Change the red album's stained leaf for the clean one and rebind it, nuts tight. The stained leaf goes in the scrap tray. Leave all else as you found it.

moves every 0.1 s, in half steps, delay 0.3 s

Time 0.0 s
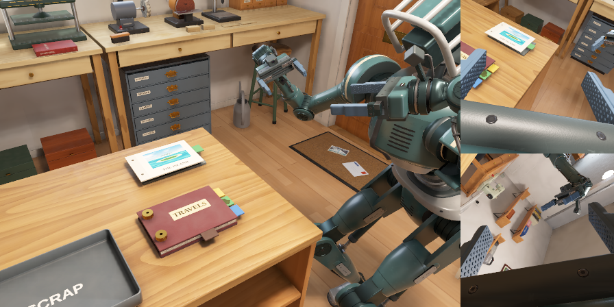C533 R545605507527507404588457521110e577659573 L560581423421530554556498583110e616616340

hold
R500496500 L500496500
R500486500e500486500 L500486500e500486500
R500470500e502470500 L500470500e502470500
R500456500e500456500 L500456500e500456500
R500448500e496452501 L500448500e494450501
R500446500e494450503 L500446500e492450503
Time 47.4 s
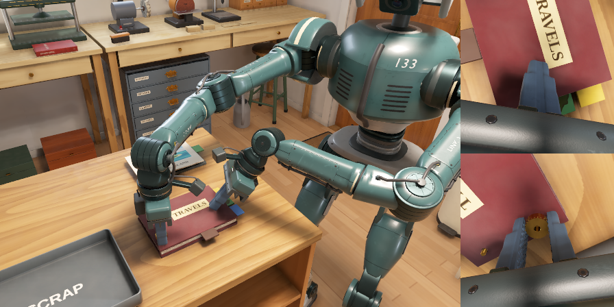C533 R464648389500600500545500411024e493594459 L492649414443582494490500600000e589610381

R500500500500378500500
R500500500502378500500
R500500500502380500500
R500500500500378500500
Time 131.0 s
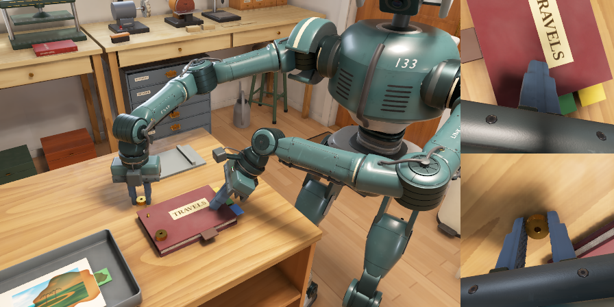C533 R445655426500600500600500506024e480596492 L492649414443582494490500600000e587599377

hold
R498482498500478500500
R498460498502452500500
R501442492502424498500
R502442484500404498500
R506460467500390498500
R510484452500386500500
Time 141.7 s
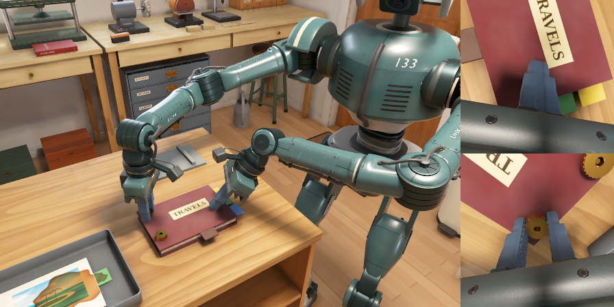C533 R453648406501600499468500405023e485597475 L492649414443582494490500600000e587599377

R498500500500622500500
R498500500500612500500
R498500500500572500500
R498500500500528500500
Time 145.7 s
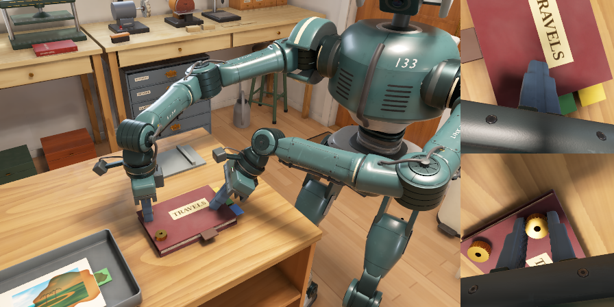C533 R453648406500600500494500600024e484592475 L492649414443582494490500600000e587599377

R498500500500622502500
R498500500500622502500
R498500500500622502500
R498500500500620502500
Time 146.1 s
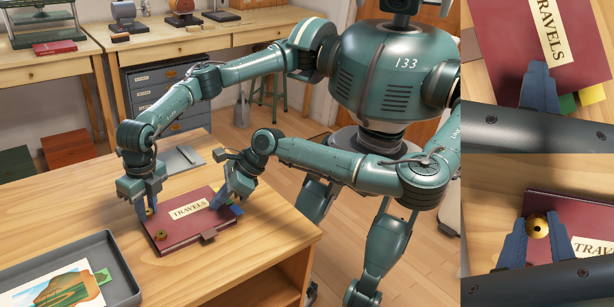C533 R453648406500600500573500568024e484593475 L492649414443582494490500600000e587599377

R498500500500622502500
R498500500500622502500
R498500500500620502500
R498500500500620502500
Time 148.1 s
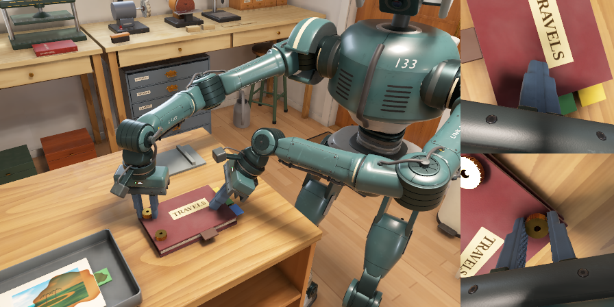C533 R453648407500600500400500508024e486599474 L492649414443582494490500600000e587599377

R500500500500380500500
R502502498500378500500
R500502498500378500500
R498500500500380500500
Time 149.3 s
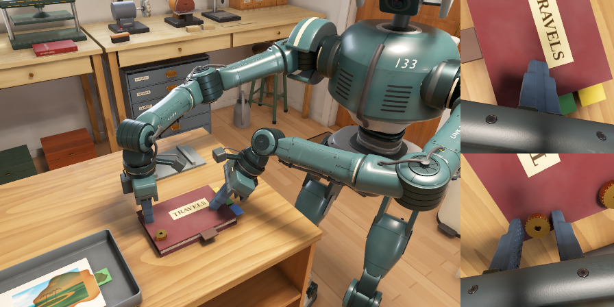C533 R453648407500600500563500422034e485595475 L492649414443582494490500600000e587599377

R498500500500380500500
R500500500500378500500
R500500500502378500500
R498502500502378500500
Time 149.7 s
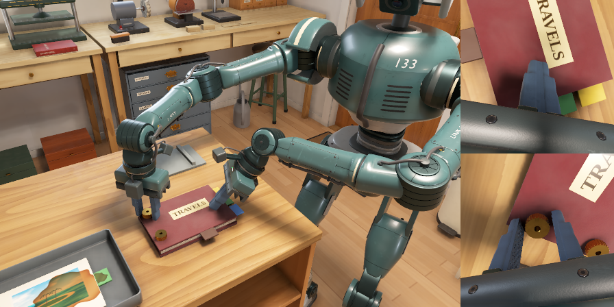C533 R453648407500600500599500488034e484594475 L492649414443582494490500600000e587599377

R500502498500380498500
R500502498500380498500
R500500500500378498500
R498500500500378500500
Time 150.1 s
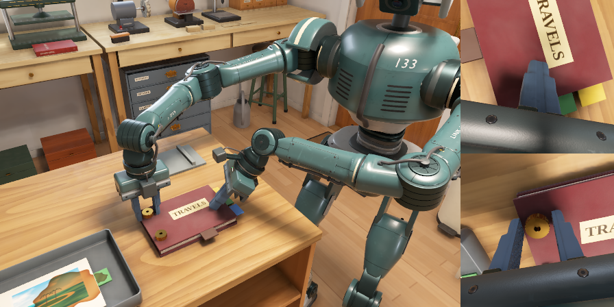C533 R453648407499600500572500569034e484593475 L492649414443582494490500600000e587599377

R498500500500378500500
R500500500502380500500
R500502500502380500500
R500502500500394498479
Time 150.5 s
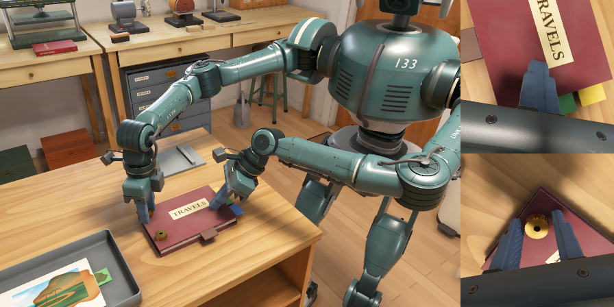C533 R453648407500600500492500600034e484592475 L492649414443582494490500600000e587599377

R500500500500476498500
R498500500500566500500
R500502500500612502500
R498502500500622502500
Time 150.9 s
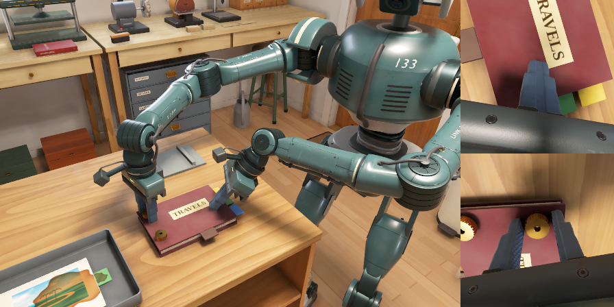C533 R453648407500600500429500570025e484591475 L492649414443582494490500600000e587599377

R498502500500622500500
R498502500500622500500e502510498
R498502500500622502500
R498502500500622502500
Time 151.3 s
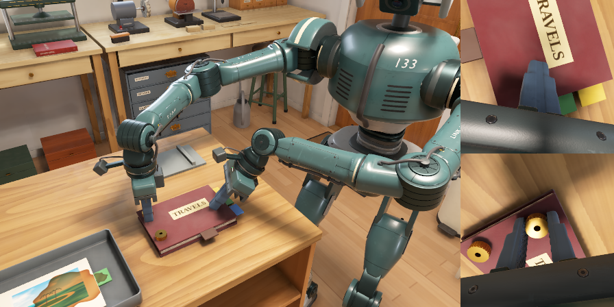C533 R453648407500600500494500600024e484592475 L492649414443582494490500600000e587599377

R498502500500622500500
R498500500500622500500
R498500500500620500500
R498500500500620502500
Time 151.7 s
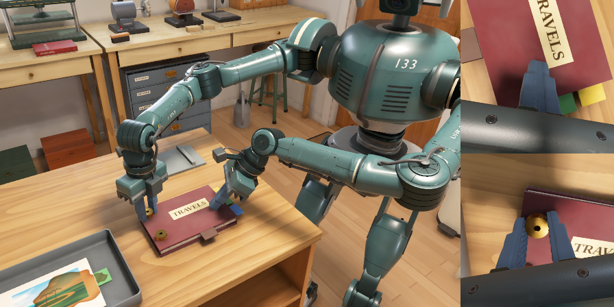C533 R453648407500600500581500559023e484593475 L492649414443582494490500600000e587600377

R498500500500622502500
R500500500500622502500
R500500500500622502500
R500500500500622502500
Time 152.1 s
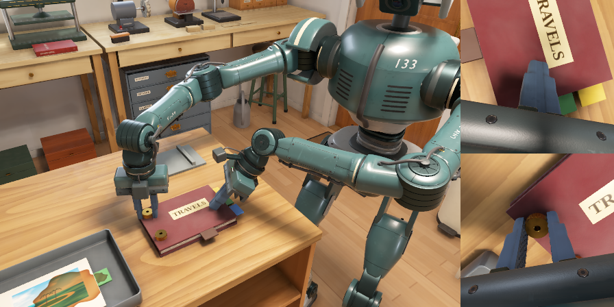C533 R453648407500600500599500487023e484594475 L492649414443582494490500600000e587600377

R500500500500622502500
R500500500500620500500
R500500500500620500500
R500500500500622500500
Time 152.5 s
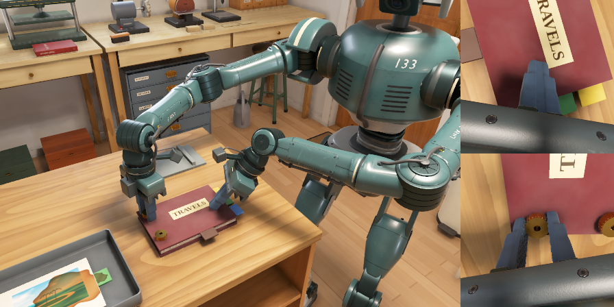C533 R453648407500600500552500415023e485595475 L492649414443582494490500600000e587600377

R500500500500622500500e503512496
R500500500500622500500
R500500500500620502500
R500500498500620502500
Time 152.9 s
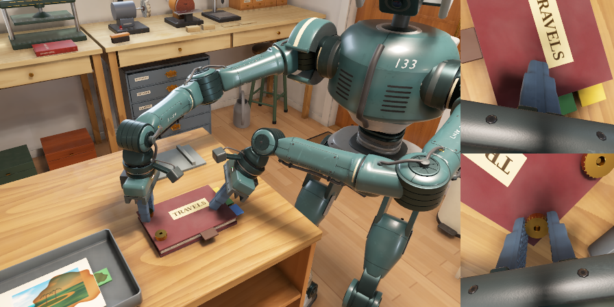C533 R453648407500600500467500406023e485597475 L492649414443582494490500600000e587599377

R500500498500620500500
R500500498498612500500
R500500498500572500500
R500500498500528500500
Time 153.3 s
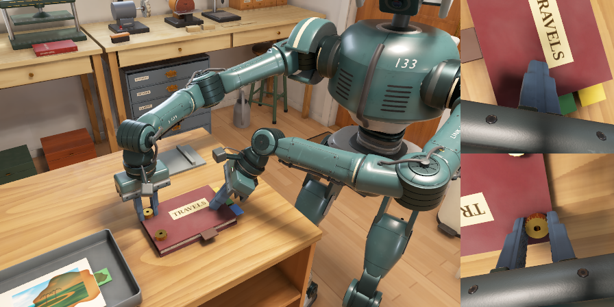C533 R453648407500600500406500465023e486599474 L492649414443582494490500600000e587599377

hold
hold
R500500498500452500510
R500500498500402500500
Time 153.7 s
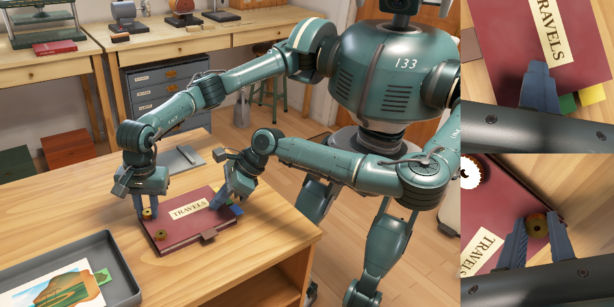C533 R453648407500600500400500507023e486599474 L492649414443582494490500600000e587599377

R498502500500380500500
R498502502500380498500
R498500500500378498500
R500500500500380500500
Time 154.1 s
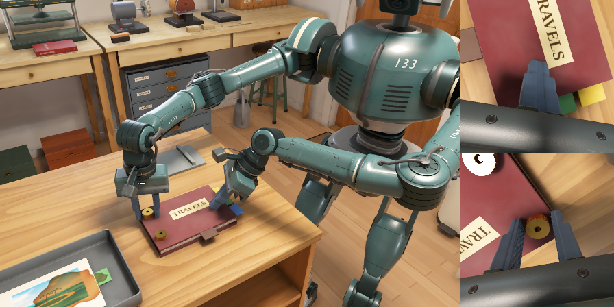C533 R453648406500600500412500453033e486598474 L492649414443582494490500600000e587599377

R500502500500380500500
R500502500500380500500
R498500500500378498500
R498500500502378500500
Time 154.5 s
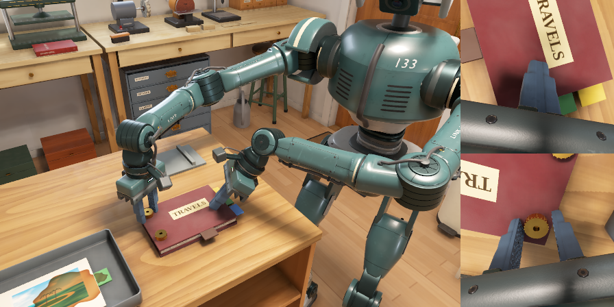C533 R453648406500600500480500402033e485597475 L492649414443582494490500600000e587599377

R500500500500380500500
R500502500500380500500
R498502500500378498500
R500502500502378498500
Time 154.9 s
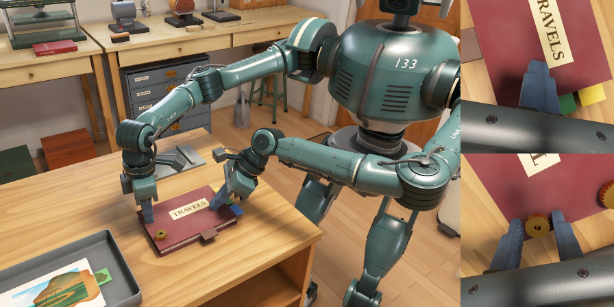C533 R453648407500600500554500416033e485595475 L492649414443582494490500600000e587599377

R500500498500380500500
R500500498500380500500
R500500500500378498500
R500500500500378498500
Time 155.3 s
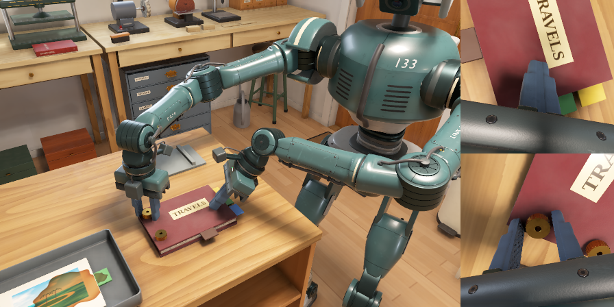C533 R453649407500600500599500488033e484594475 L492649414443582494490500600000e587599377

R498502500500378500500
R500500500500378500500
R500500500502380500500
R498500500502380500500
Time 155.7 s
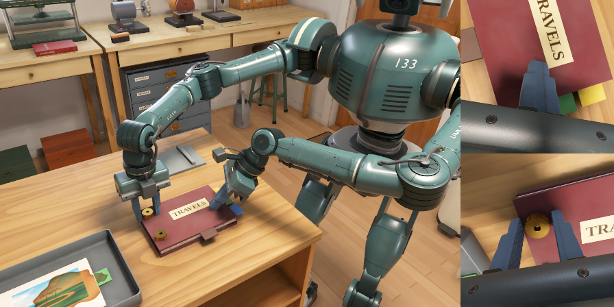C533 R453648407500600500572500569033e484593475 L492649414443582494490500600000e587599377

R498502500500380498500
R500502500500378498500
R500500500500378498500
R500500500500394500480
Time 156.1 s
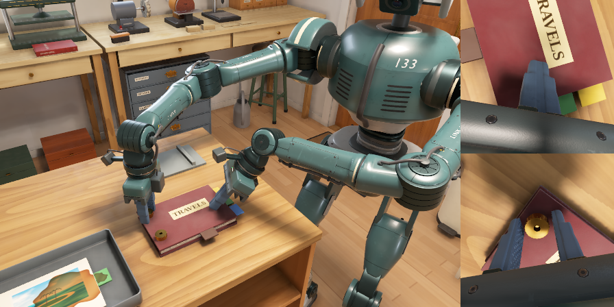C533 R453648407499600500493500600033e484592475 L492649414443582494490500600000e587599377

R498500500500476500500
R500502500500566500500
R498502500500612500500
R498502500500622500500
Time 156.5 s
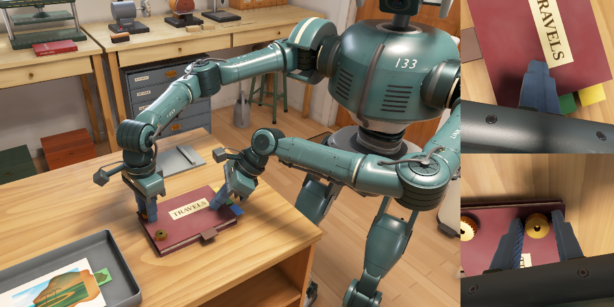C533 R453648407500600499425500567026e484591475 L492649414443582494490500600000e587599377

R498502500500622500500
R498502500500622502500e501512496
R498502500500620502500
R498502500500620500500
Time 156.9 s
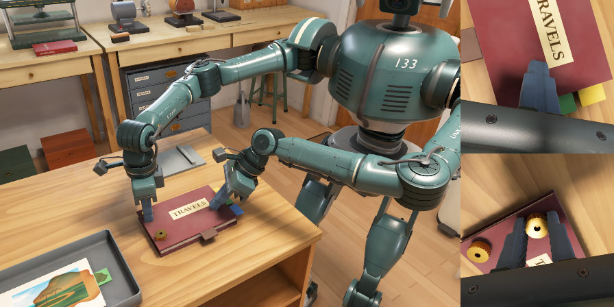C533 R453648407500600500494500600023e484592475 L492649414443582494490500600000e587599377

R498502500500622500500
R498500500500622500500
R498500500500622502500
R498500500500622502500
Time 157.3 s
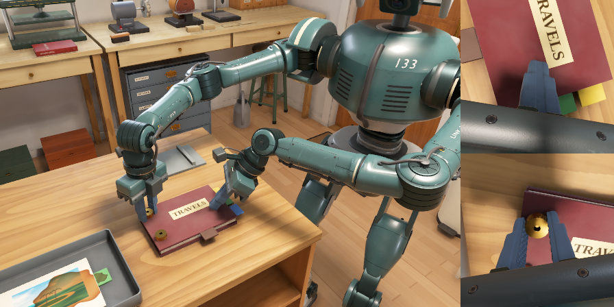C533 R453648407500600500573500568023e484594475 L492649414443582494490500600000e587600377

R500500500500622502500
R500500500500622502500
R500500500500620502500
R500500500500622502500
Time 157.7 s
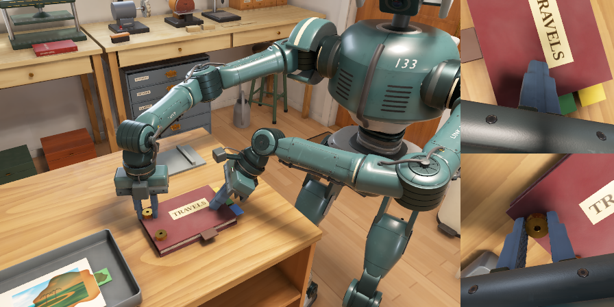C533 R453648407500600500597500475023e484595475 L492649414443582494490500600000e587599377

R500500500500620500500
R500500500500620500500
R500500500500622500500
R500500500500622500500
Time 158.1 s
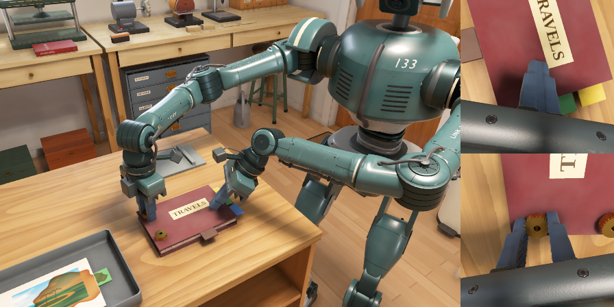C533 R453649407500600500543500410023e485596475 L492649414443582494490500600000e587599377

R500500498500622500500
R500500498500620500500
R500500498500620502500
R500500498500622502500
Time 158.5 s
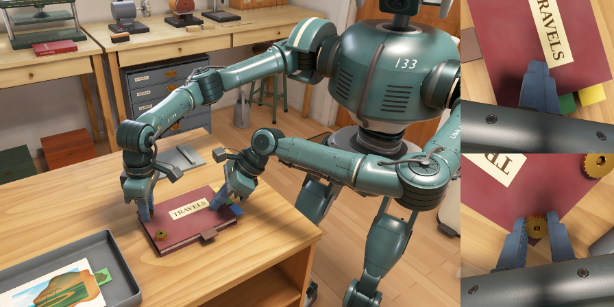C533 R453649407500600500467500406023e485597475 L492649414443582494490500600000e587599377

R500500498500622500500
R500500498500614500500
R500500498500574500500
hold
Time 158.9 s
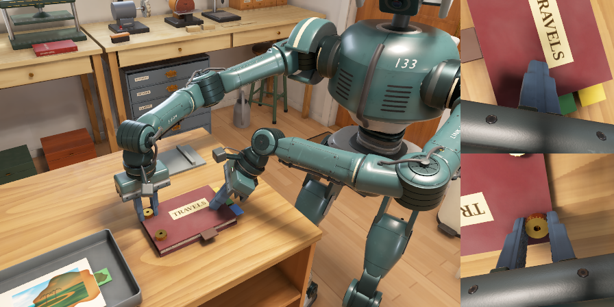C533 R453649407500600500403500475023e486598474 L492649414443582494490500600000e587599377

hold
hold
R500500498500452500510
R500500498500402500500
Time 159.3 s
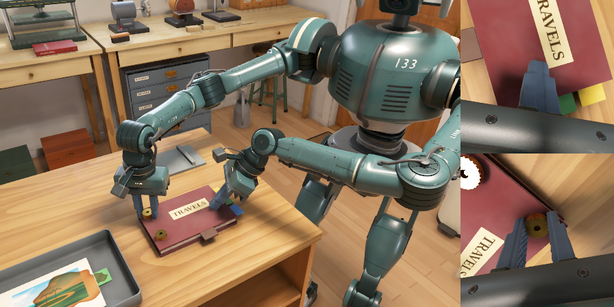C533 R453649407500600500400500508023e486599474 L492649414443582494490500600000e587599377

R500500498500380500500
R500500498500378500500
R500500498500378498500
R498502502500378498500
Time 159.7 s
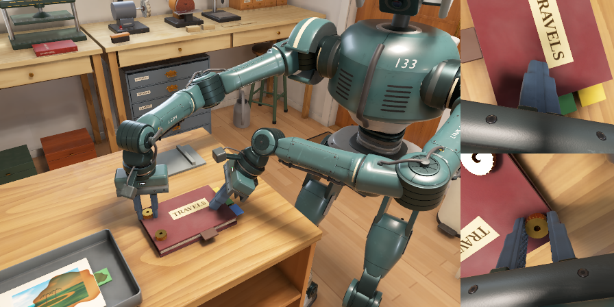C533 R453649407500600500407500464023e485598474 L492649414443582494490500600000e587599377

R498502502500380500500
R498502500500380500500
R500500500500380500500
R500500500500380498500
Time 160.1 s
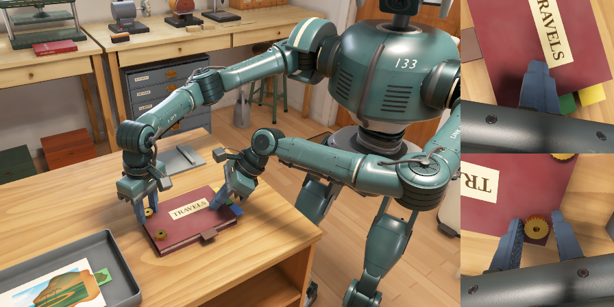C533 R453649407500600500469500405033e485596475 L492649414443582494490500600000e587599377

R498500500500380500500
R500502498500378500500
R500502500502378500500
R500500500502378500500
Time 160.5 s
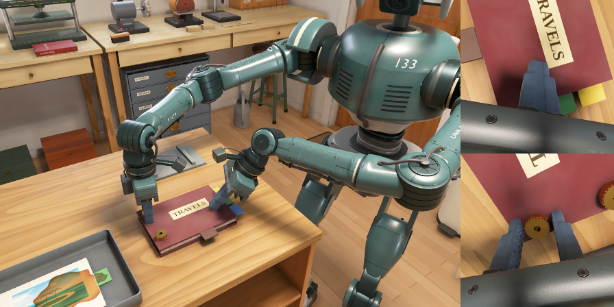C533 R453648407500600500554500416033e484595475 L492649414443582494490500600000e587599377

R500500500500378498500
R500502500500380498500
R498502500500380500500
R500502500500378500500
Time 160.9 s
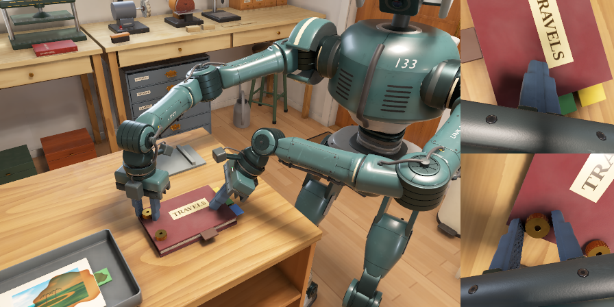C533 R453648407500600500599500489033e484593475 L492649414443582494490500600000e587599377

R498502500502380498500
R498502500502380498500
R498500500500378500500
R502502500500378500500
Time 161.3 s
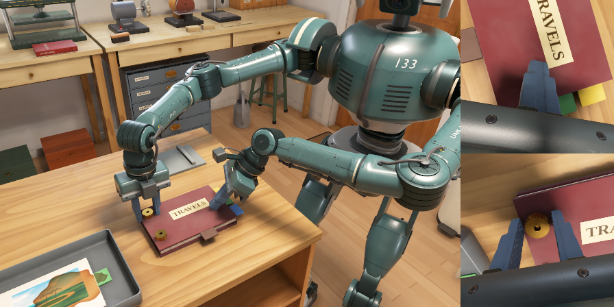C533 R454649406500600500572500569033e484592475 L492649414443582494490500600000e587599377

R500502500500380498500
R500502500502380498500
R500500500500378500500
R500502498500394500480
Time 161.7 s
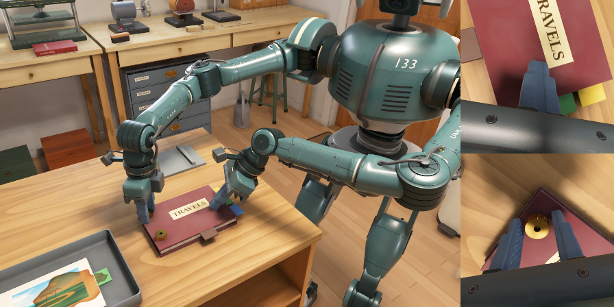C533 R453649407499600500493500600033e484592475 L492649414443582494490500600000e587599377

R498502500500474500500
R500500500500562500500
R500500500500608500500
R500500500500616500500e502510498
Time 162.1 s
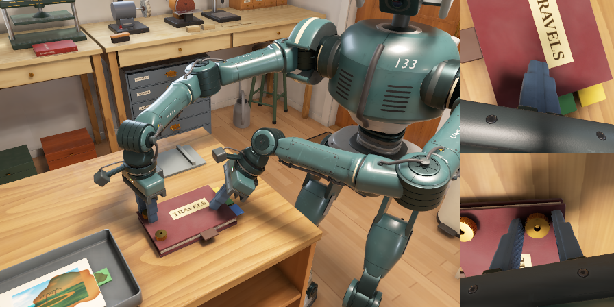C533 R453649406500600500425500567025e484591475 L492649414443582494490500600000e587599377

R500500500500616500500
R500500500500618500500
R500500500500616500500
R500500500500616500500
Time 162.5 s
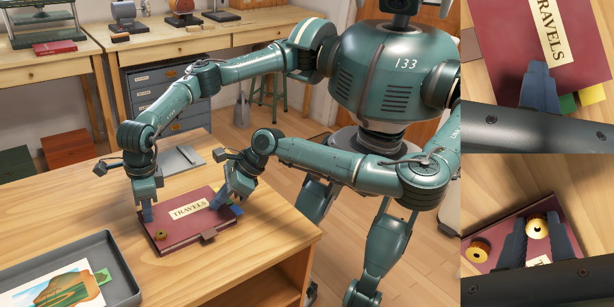C533 R453649407500600500490500600024e484592475 L492649414443582494490500600000e587600377

R500500500500616502500
R500500498500618502500
R500500498500616500500
R500500498500618500500
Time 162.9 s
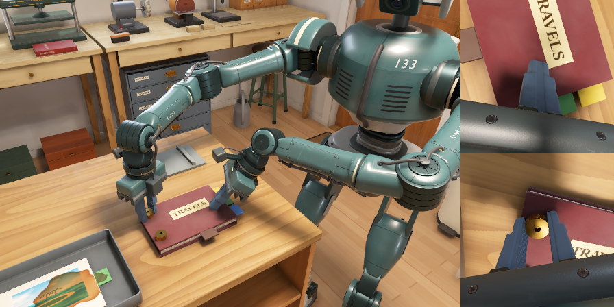C533 R453649407500600500568500573024e484593475 L492649414443582494490500600000e587600377

R500500498500618502500
R500500498500618502500
R498500500498618502500
R500500500498620502500
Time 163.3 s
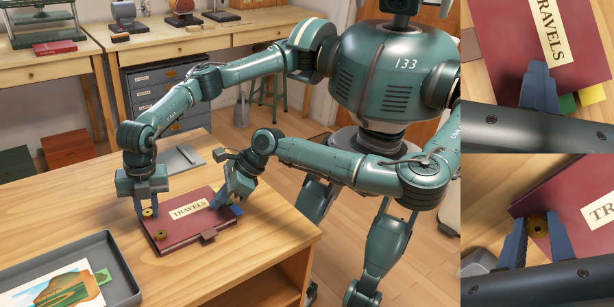C533 R453649407500600500600500498024e484594475 L492649414443582494490500600000e587600377

R500500500500618500500
R500500500500618500500
R500500500500618500500
R500500500500618500500
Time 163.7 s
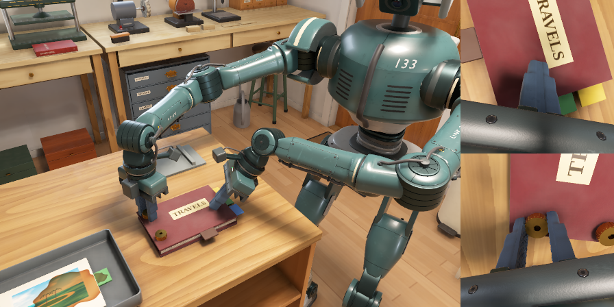C533 R453649407500600500564500423023e485595475 L492649414443582494490500600000e587600377

R500500500500616500500
R500500498500618500500
R500500498500618500500
R498500498500612502500e506512497
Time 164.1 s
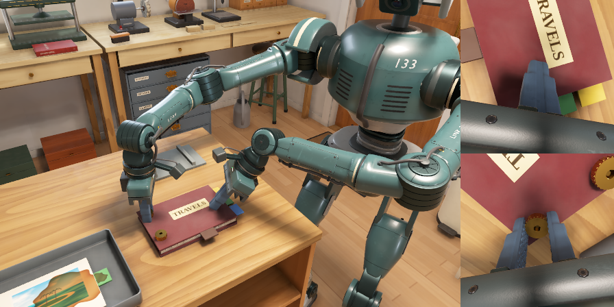C533 R453649407500600500485500401023e485596475 L492649414443582494490500600000e587600377

R498500500500572502500
R498500500500530500500
hold
hold
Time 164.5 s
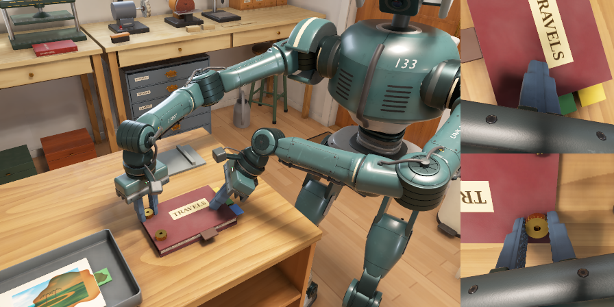C533 R453649407500600500420500441024e486598474 L492649414443582494490500600000e587599377

hold
hold
R498500500500538500500
R498500498500574500500
R500500498500588500500
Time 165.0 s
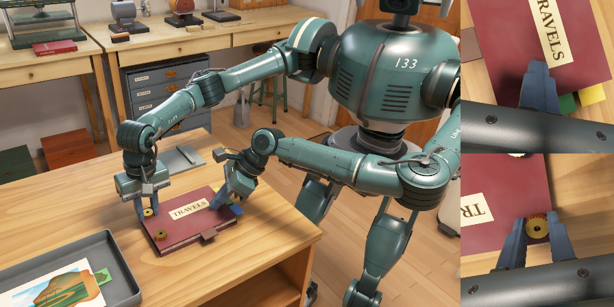C533 R453649407500600500416500445024e486598474 L492649414443582494490500600000e587599377

R500500498500584502500
R500500498500556502500
hold
hold
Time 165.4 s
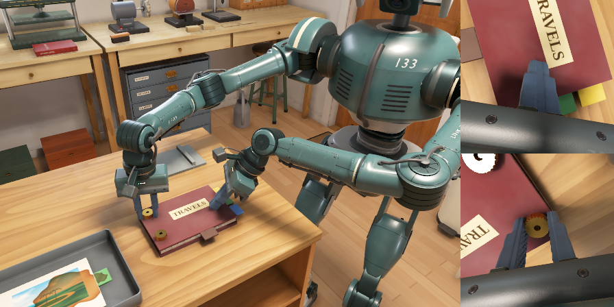C533 R453649407500600500400500497024e486599474 L492649414443582494490500600000e587599377

R500500500500502500500
hold
hold
R500500500500500500521
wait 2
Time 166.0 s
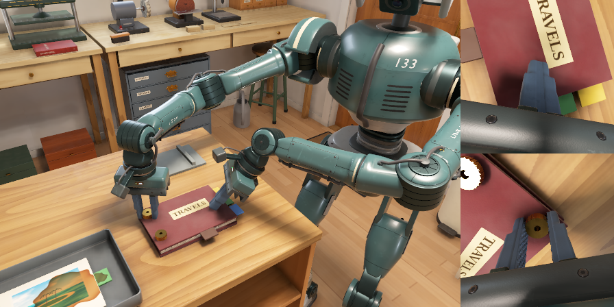C533 R453649407500600500400500507024e486599474 L492649414443582494490500600000e587599377

hold
R498498498500498500500 L502504498
R498484498500484500500 L502490498
R500466500500462500540 L502472498500500498540
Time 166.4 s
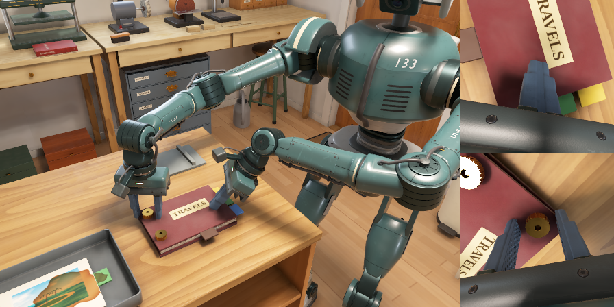C533 R453648407500600500400500507045e486599474 L492649414443582494490500600000e587599377

R503448504500434500540 L506450497500500500540
R505438505500412498540 L513440494500500500540
R511446511500400498540 L530430484500500500540
R516460514500394500540 L547424474500500498540
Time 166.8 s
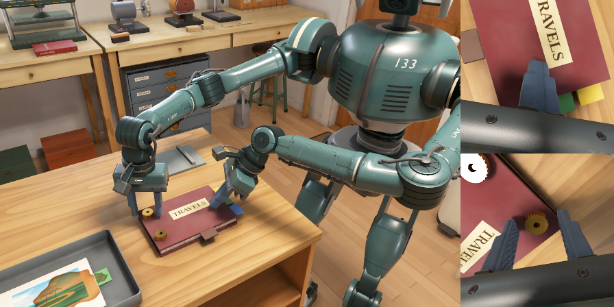C533 R453642407500600500402500480059e485596475 L493644413444582494490500600009e587597376

R517468520500392502533 L554424469500500498540
R515468522501394506500 L553430471500500500540
R510470531500398514500 L542448478500500500540
R505470538499404520500 L528466486500500500540
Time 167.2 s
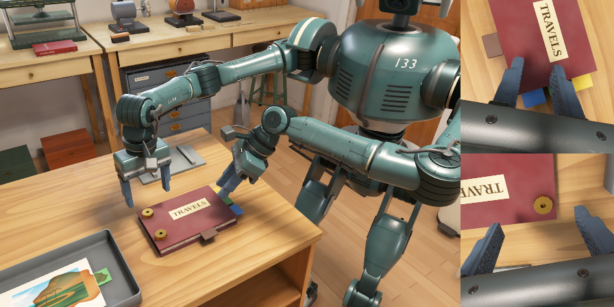C533 R456633409500600499435499424090e482592479 L500630409444583494490500600041e593589369

R498470547494412531500 L513484492500500500540
R495468551489420540500 L504496497500500498538
R493468555486422544500
R495468555486424544500
